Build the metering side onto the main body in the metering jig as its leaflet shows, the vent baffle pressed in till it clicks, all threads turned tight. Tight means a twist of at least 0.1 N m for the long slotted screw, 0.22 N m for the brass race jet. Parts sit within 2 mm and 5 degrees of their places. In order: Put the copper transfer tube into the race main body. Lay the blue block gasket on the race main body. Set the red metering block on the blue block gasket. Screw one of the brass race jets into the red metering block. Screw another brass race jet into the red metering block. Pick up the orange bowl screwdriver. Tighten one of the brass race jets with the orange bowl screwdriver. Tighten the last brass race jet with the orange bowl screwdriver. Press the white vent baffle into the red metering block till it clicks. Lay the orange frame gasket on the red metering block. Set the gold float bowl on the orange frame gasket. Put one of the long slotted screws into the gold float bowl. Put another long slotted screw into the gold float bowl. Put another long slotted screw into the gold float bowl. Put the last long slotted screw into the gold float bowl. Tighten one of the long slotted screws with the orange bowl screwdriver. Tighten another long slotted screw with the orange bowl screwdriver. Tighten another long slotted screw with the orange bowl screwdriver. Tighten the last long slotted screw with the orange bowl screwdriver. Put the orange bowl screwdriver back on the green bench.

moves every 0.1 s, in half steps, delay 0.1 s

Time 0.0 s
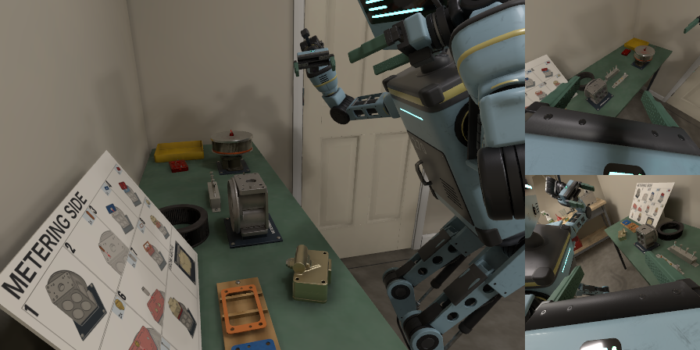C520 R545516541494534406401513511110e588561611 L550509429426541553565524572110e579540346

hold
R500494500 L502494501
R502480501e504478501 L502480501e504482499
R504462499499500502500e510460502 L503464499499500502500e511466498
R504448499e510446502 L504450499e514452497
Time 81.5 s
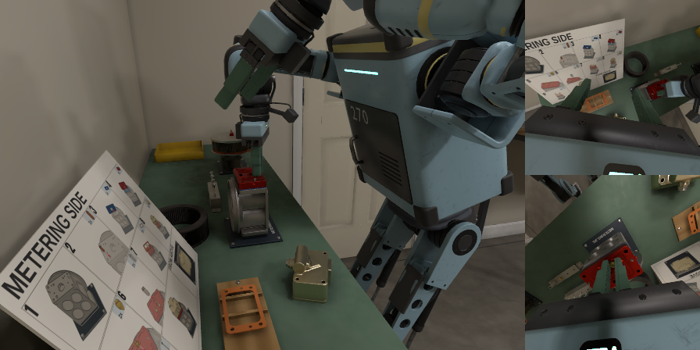C520 R496569438500600500464500407010e490501515 L488518378440577524538500593075e581500322

R500500502500612500500e502486500
R500500502500612500500
R500498502500612500500e504480496
R500498502500612500500
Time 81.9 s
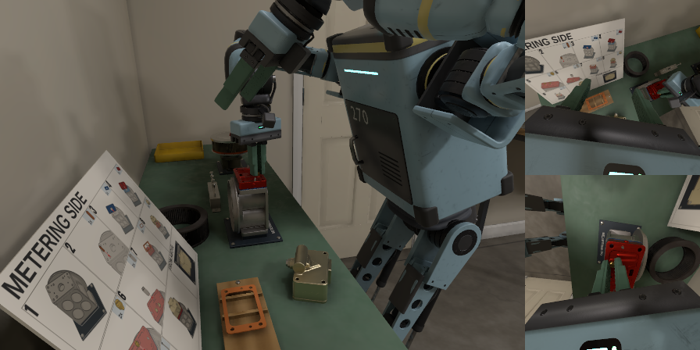C520 R496569438500600499407500465010e490497514 L488519378440577524538500593075e580500322

R500498500500612498500
R500498500502612498500e509476491
R500498500502612500500
R502498500500614500500
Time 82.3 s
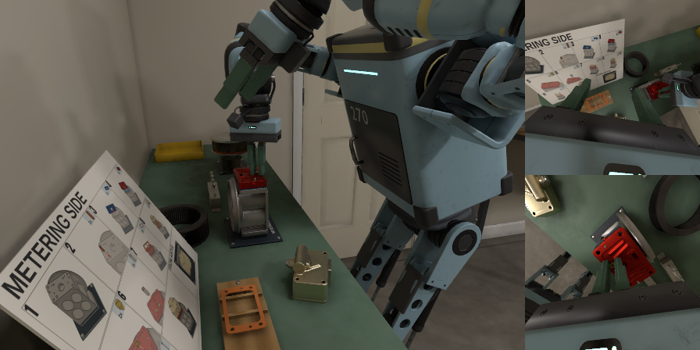C520 R496569438500600500411500546010e492493513 L488518378440577524538500593075e580500322

R502500500500612500500
R500498500500612500500
R500498500500612500500e510474493
R502498500500612500500
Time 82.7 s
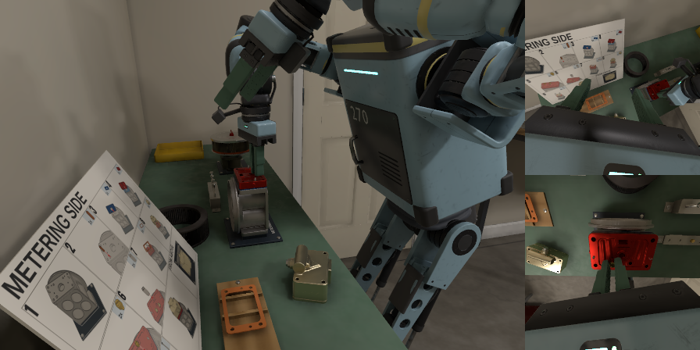C520 R496569439500600500476500597010e493489512 L488519378440577524538500593075e580500322

R502498498500612500500
R500496498500612498500
R500496498500612498500e517468487
R502498498500608500500
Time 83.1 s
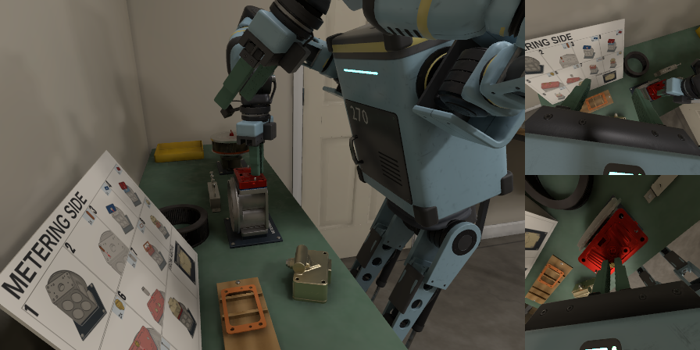C520 R496570439500600500557500582010e496483509 L488519378440577524538500593075e580500322

R502498498500574500500
R502498496498530500500
hold
hold
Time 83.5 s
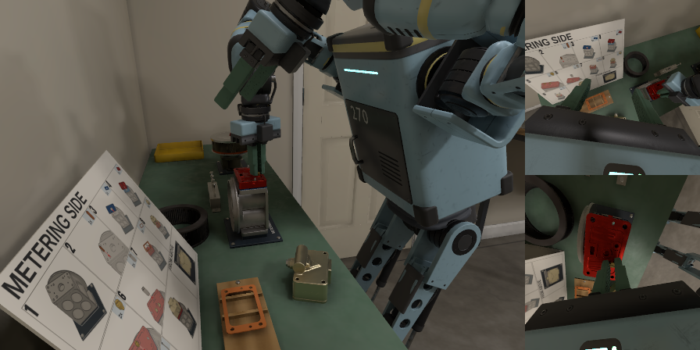C520 R496570439500600500581500559010e498480508 L488519378440577524538500593075e580500322

R502496496500498500510
hold
R500498498
hold
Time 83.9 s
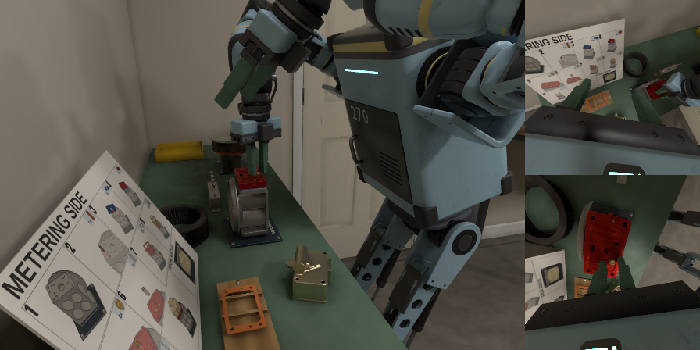C520 R496569438500600500581500559020e498480508 L488519377440577524538500593075e581500322

R498502502500496500500
R500500502500462500500
R502500502500418500500
R502502502500394500500
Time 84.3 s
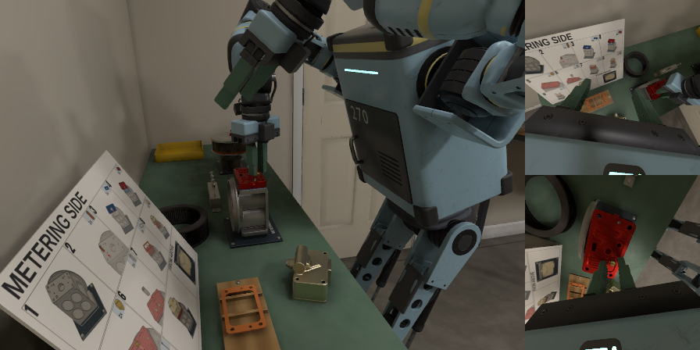C520 R496569438500600500559500581020e496482509 L488519378440577524538500593075e581500322

R500502502500388500500
R500500500500388500500
R500500500500388502500
R500500500500388502500e492520507
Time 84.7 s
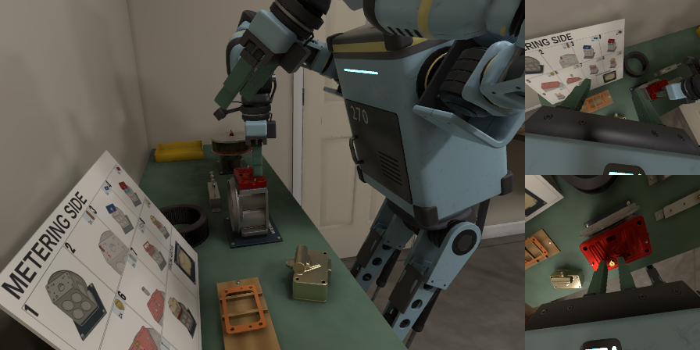C520 R496569438500600500479500598020e493489512 L488519378440577524538500593075e581500322

R500500500500388500500
R500500500500388500500
R498502502500388500500
R500500502500388500500e494516506
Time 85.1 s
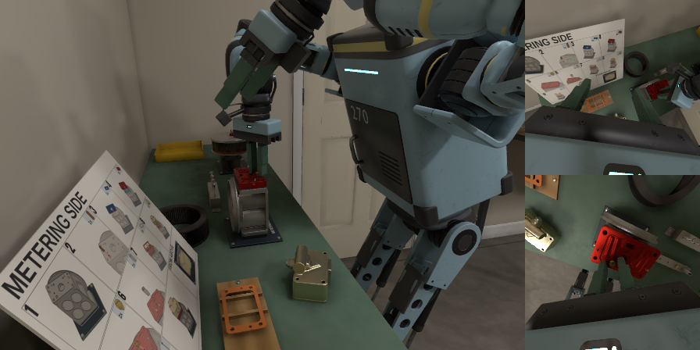C520 R496569439500600500413500550020e491494513 L488519378440577524538500593075e581500322

R500500500500388500500
R500500500500388500500
R498500500500388500500
R498502500500388500500e498512504
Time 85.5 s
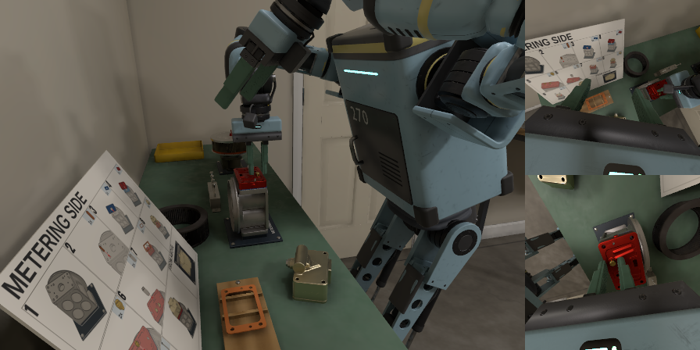C520 R496569439500600500405500468020e490498514 L488518378440577524538500593075e580500322

R500500500498388500500
R500500500498388500500
R502504500500388500500
R500500500500388502500
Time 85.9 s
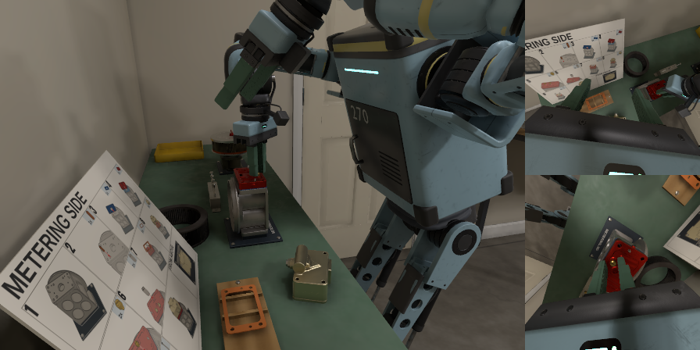C520 R496569439500600499461500408020e490501515 L488519378440577524538500593075e581500322

R500500500500388502500e498508500
R500500500500388500500
R500500498500388500500
R500500500500388500500
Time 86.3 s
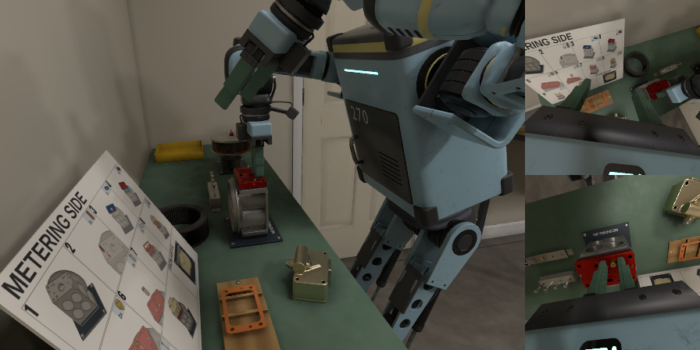C520 R496569438500600499542499409020e489504515 L488519378440577524538500593075e580500322

R500500500500390500480
R500500500500426500500e500500498
R500500500500470500500
R500500500
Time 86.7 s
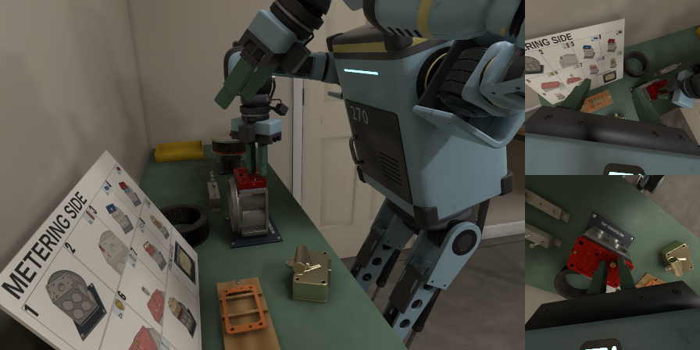C520 R496569438500600500583500445020e489505515 L488519378440577524538500593075e580500322

hold
hold
R500500500500504500500
R500500500502538500500
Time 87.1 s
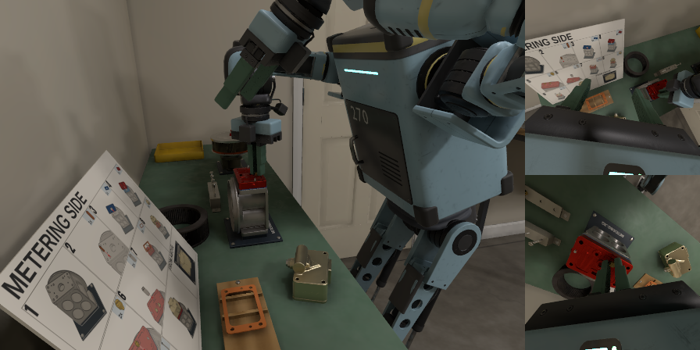C520 R496569438500600499583499444009e489505516 L488519378440577524538500593075e580500322

R500500500502582500500
R498500500500606500500
R498500500500612500500
R498500502500612500500e502484498
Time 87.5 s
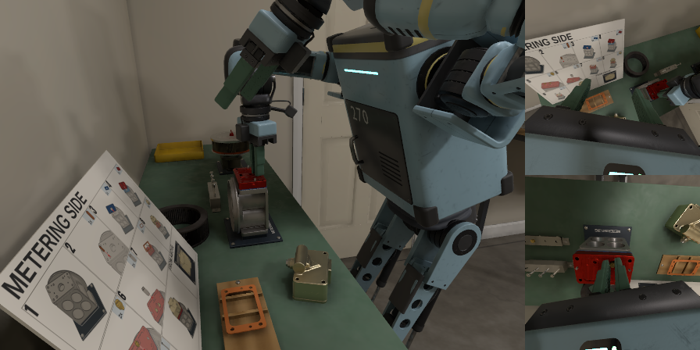C520 R496569438500600500526500403009e489503515 L488519378440577524538500593075e580500322

R498500502500612500500
R498500502500612500500
R498500502502612500500
R500500502502612500500
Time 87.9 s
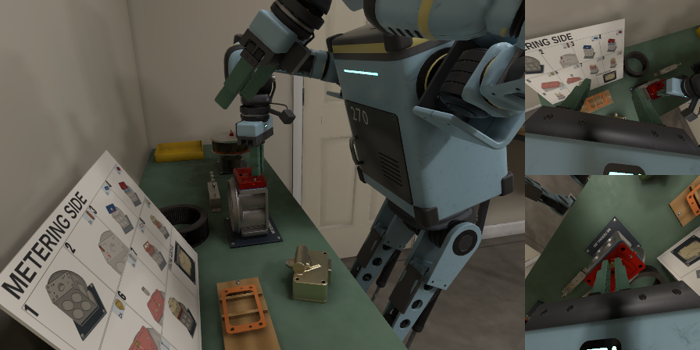C520 R496569438500600499446500416009e489501515 L488519378440577524538500593075e580501322

R500498502500612500500e506476498
R500498502500612500500
R500500502502612500500
R500500502502614500500
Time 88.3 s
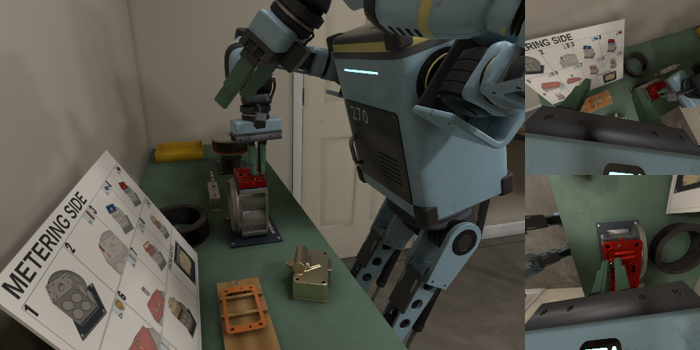C520 R496569438500600500401500485009e491497514 L488519378440577524538500593075e580500322

R500498502500614500500
R500498502500612500500e506478496
R502498502500610498500
R502498500500612498500
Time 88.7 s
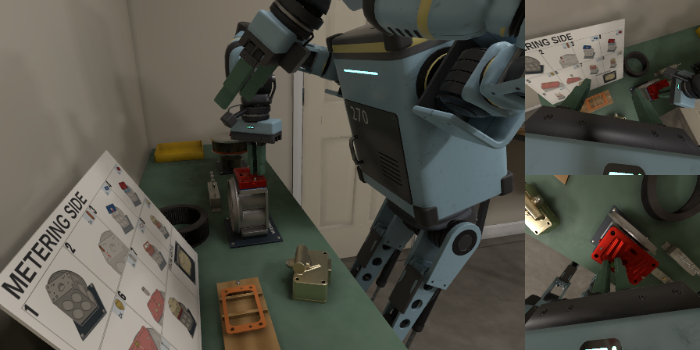C520 R496569438500600499423501564009e492493513 L488519378440577524538500593075e580501322

R502498500500612500500e511474491
R502498500500612500500
R502498500500612498500
R502500498500612498500
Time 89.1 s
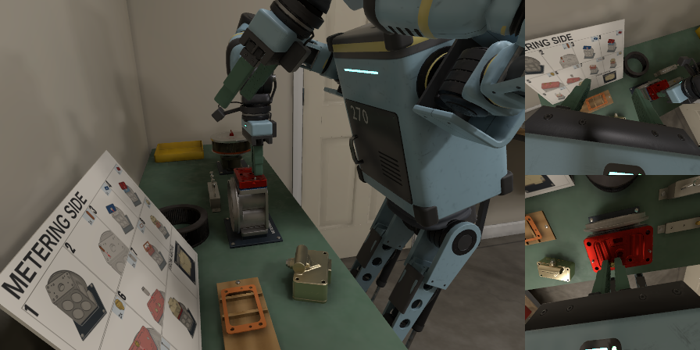C520 R496569439500600499497501600009e494488512 L488519378440577524538500593075e581500322

R502498498500612498500e515470485
R502496498500612500500
R502496498500608500500
R502498498500574500500
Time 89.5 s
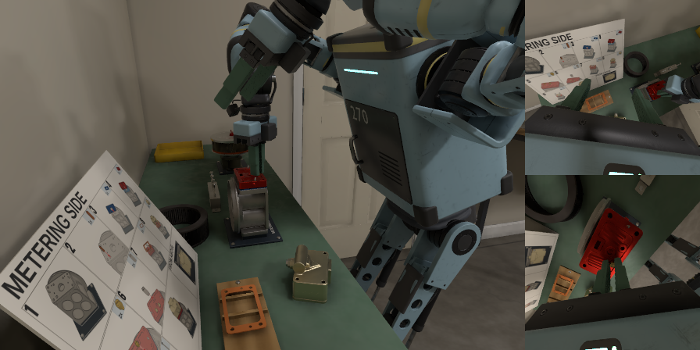C520 R496570439499600500572500569009e497482509 L488519378440577524538500593075e580500322

R500498496498530498500
hold
hold
R502496498500498500510
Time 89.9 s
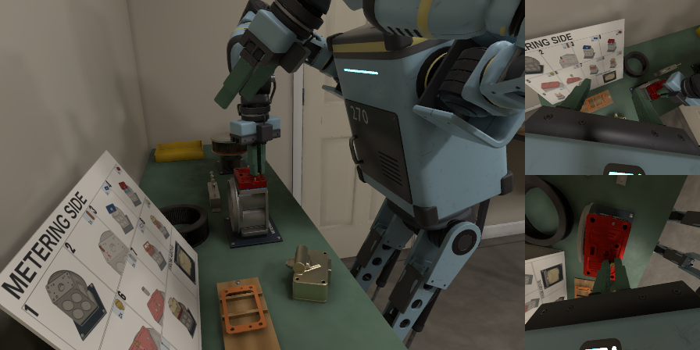C520 R496570439500600500581500559009e497481509 L488519378440577524538500593075e581500322

hold
hold
hold
hold
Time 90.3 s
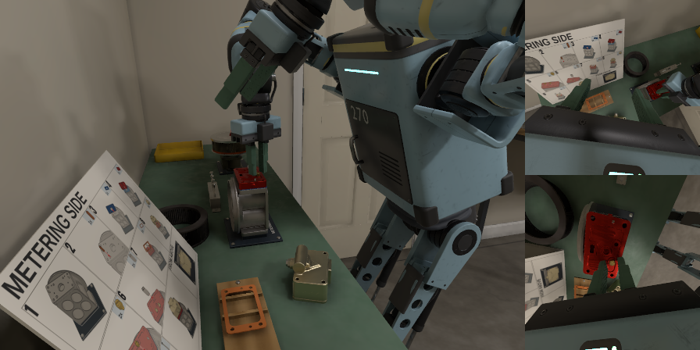C520 R496569438500600500580500559019e497481509 L488519378440577524538500593075e581500322

R500482500
R500458500500498500500
R495458514500468502503
R490478533500430502500
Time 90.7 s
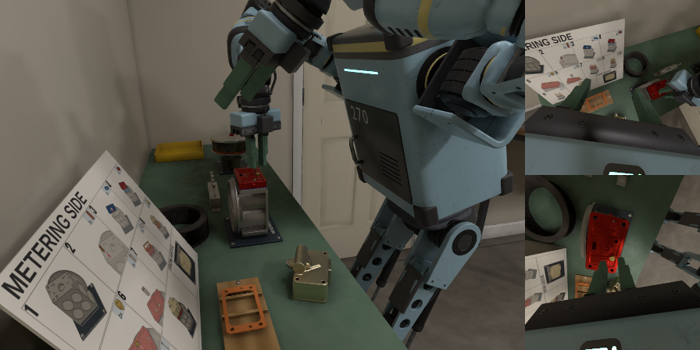C520 R496563439500600500574500567022e498478511 L488518377440577524538500593075e581500322

R487490549500410500500
R484494557500406500500
R482498565500406500500
R482504571500406500500e491516574
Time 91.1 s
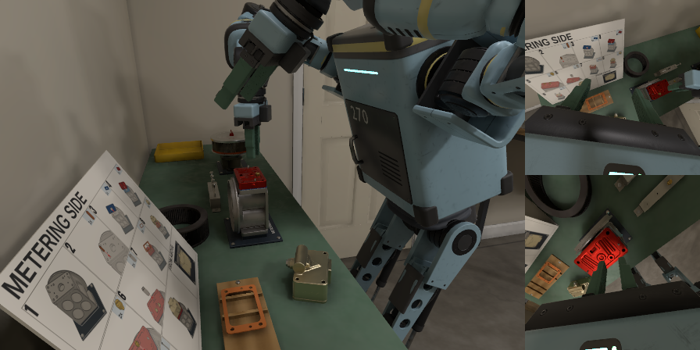C520 R493561451500600499515501599022e494482526 L488519378440577524538500593075e581500322

R479510577500404500500
R479514583502404502500
R479520585502406502500
R477530585500406500500
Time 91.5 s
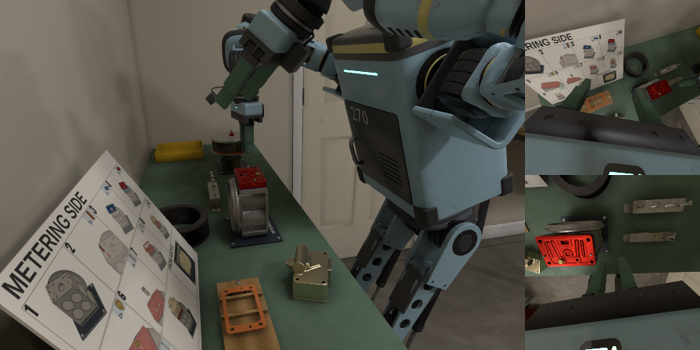C520 R488564469499600500446500584022e494488544 L488518378440577524538500593075e580501322

R477540585500406500500e509538577
R479548583502404500500e514534573
R481558577502406500500e514538565
R482570571500408500500e513546555
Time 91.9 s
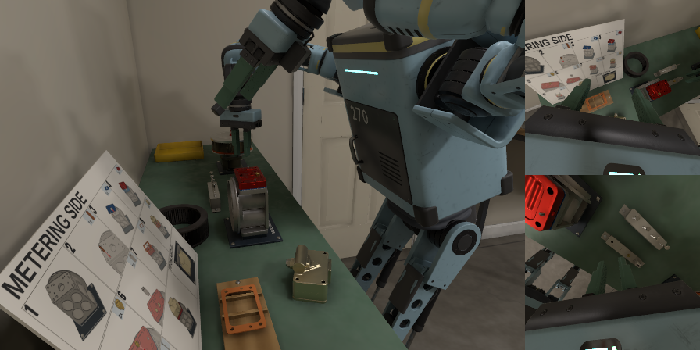C520 R484574487500600500404500529022e497497560 L488519378440577524538500593075e581500322

R482576563500410500500
R485582553500412500500
R489578541500424502500
R492568532500438502500
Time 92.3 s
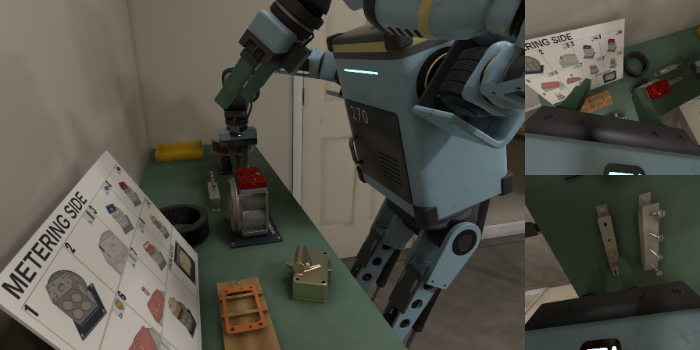C520 R480591498500600499406500466022e499507568 L488519378440577524538500593075e581500322

R495550522502454500500e500518504
R497532512500470500500e498508498
R498516506500486500500
R500506502500496500500
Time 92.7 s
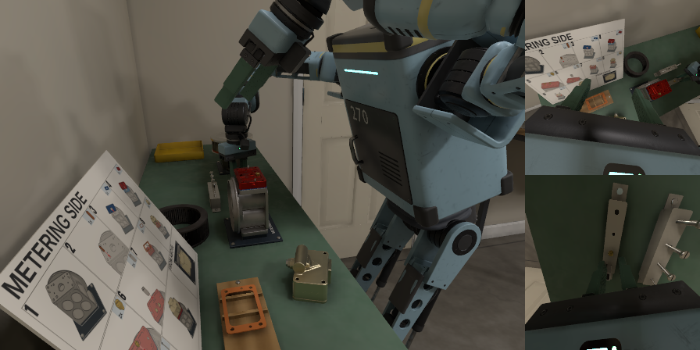C520 R479599501500600500417500444022e499510568 L488519378440577524538500593075e580500322

R500500500
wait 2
R504508494
R509516487
R509522487
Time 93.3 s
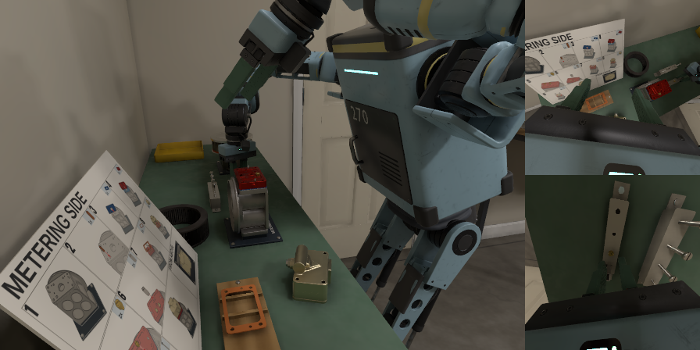C520 R480600501500600499417500444022e498511567 L488519378440577524538500593075e580500322

R504522492502500502500
R502518498
R502512498500500500500
R500508500
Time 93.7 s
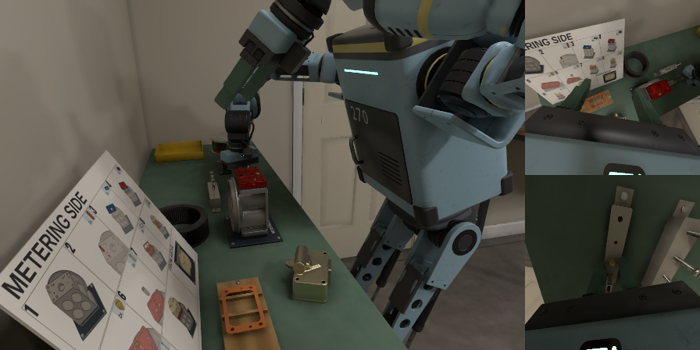C520 R481604499499600500417500444022e497513565 L488519378440577524538500593075e580500322

R500506500
hold
hold
hold
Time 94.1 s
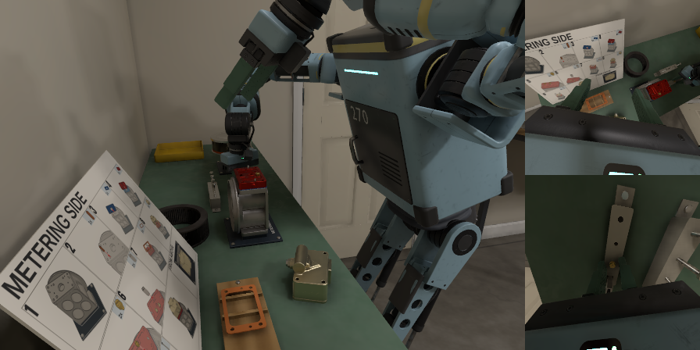C520 R481606499500600500417500444022e497513565 L488519378440577524538500593075e580500322

R500500500500500500478
hold
hold
hold
R500492500
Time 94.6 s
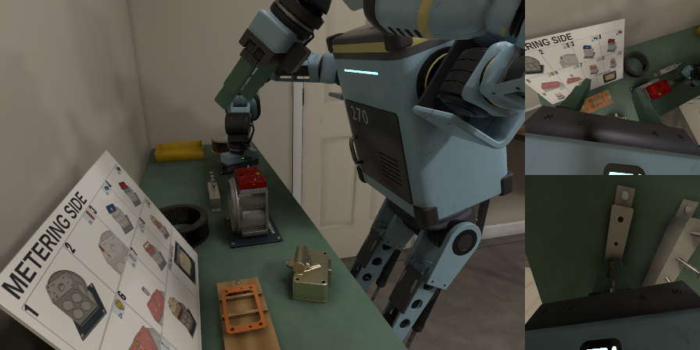C520 R481606499500600500417500444009e497513565 L488519378440577524538500593075e580500322

R500478500
R501450490500488500500
R505420476500466500500
R508402462500450500500e499446486
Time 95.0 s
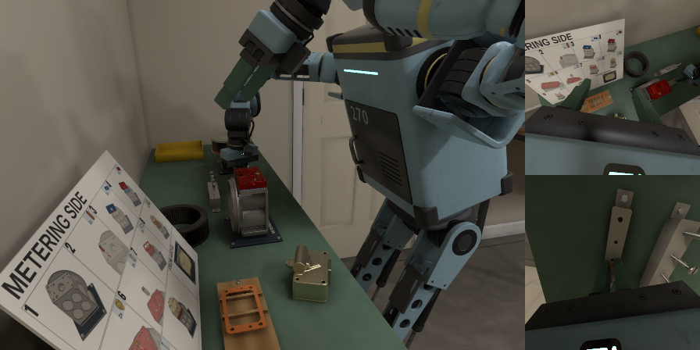C520 R481598498499600500421500438009e497508566 L488519378440577524538500593075e580500322

R511402455500442498500e496446474
R512406443500438498500e492452463
R514416433500436498500e489458453
R519426423500432500500e486462441
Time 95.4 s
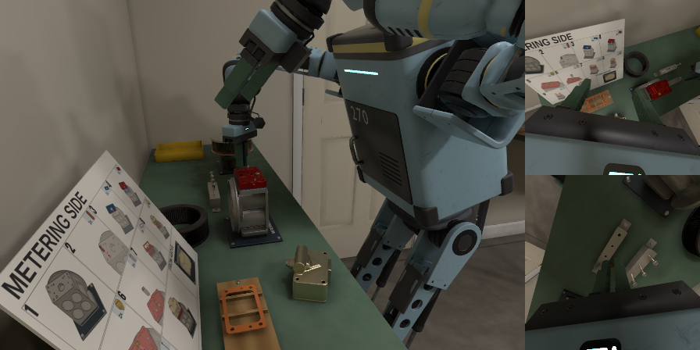C520 R484577487500600500456500410009e496497558 L488518378440577524538500593075e581500322

R519438413500428500500e482472429
R522452405500424500500e481482417
R522462399500420500500e484488409
R524476399500416500500e486498407
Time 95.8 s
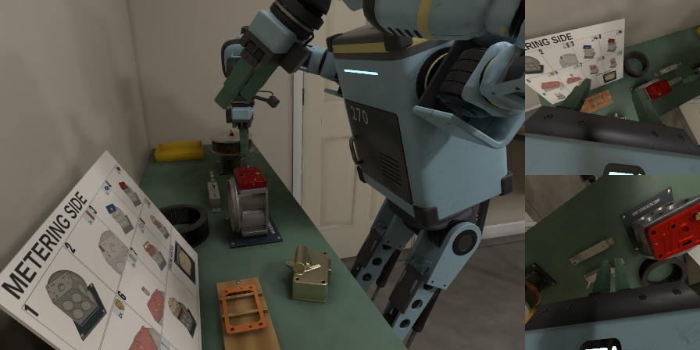C520 R488564468500600501510501401009e492493541 L488519378440577524538500593075e580500322

R522490403498412498500e490508409
R519502419498416498500
R514506439498428500500
R510512461500444502500
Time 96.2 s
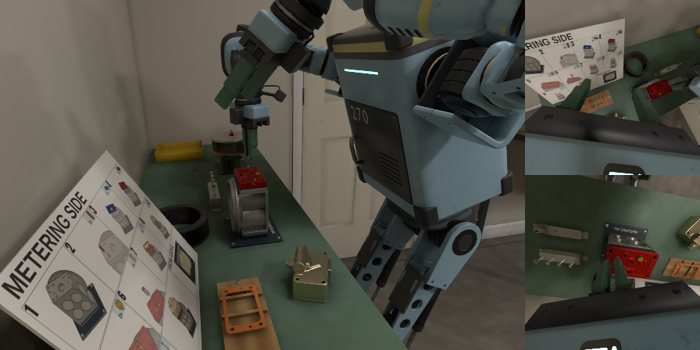C520 R493563448501600500567500426009e490496524 L488518378440577524538500593075e580500322

R505506476500462502500
R503504488500480500500
R500502496498492500500
hold
